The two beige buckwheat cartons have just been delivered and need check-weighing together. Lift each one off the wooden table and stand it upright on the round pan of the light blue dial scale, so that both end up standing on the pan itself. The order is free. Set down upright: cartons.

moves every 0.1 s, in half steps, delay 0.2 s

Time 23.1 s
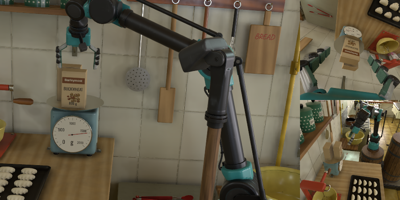C515 R436584640493591542401500484116

hold
hold
hold
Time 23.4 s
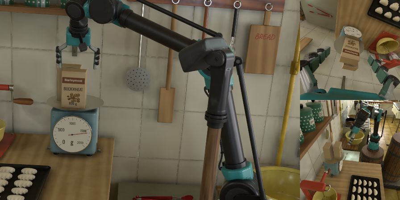C515 R436584640493591542401500484116

done
